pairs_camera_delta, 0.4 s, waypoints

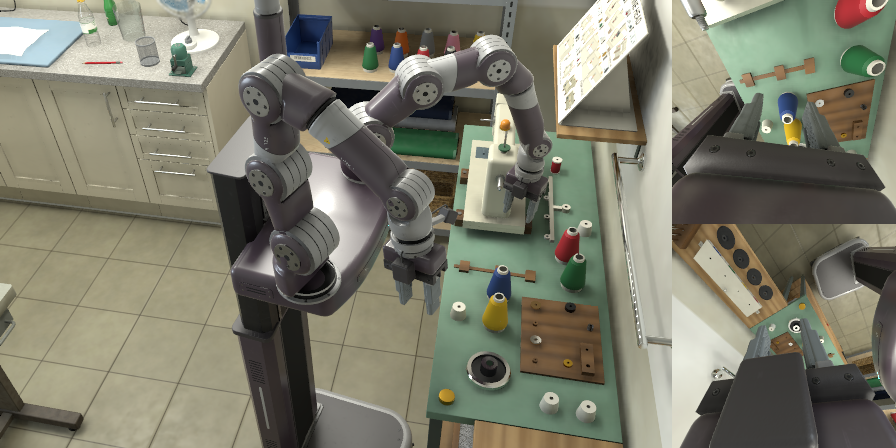R 144 132 1167, 15 79 60, -79 -27 55, 44. L 483 -32 1778, 0 74 67, 79 41 -46, 55. Base. Camera 1418, -4 -74 -67

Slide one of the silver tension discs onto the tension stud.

R: position x=+0 y=+1 z=+0 rotation rx=+0.1 ry=+0.0 rz=+0.0 | L: position x=+17 y=+140 z=-37 rotation rx=-0.1 ry=+11.9 rz=+10.2 grip=+5 | base forward=+0 left=+0 turn_left=+0.0
